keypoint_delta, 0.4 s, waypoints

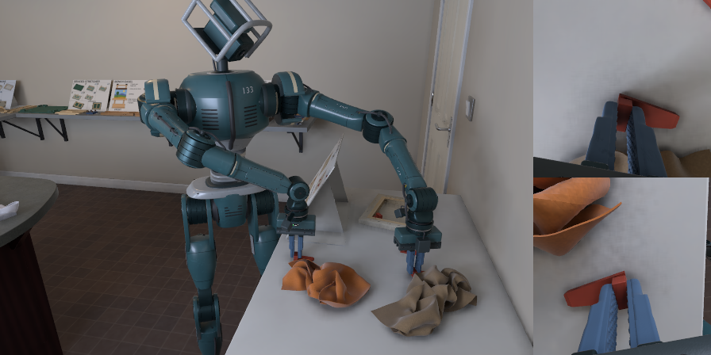R 69 629 1023, -1 100 0, -99 -1 16, 11. L 388 628 925, 1 100 1, 100 -1 5, 11. Base. Camera 649, -1 35 94, 100 3 0

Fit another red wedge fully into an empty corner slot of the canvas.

R500454499490501503512501499 L501454504489500500511500501 B500500500
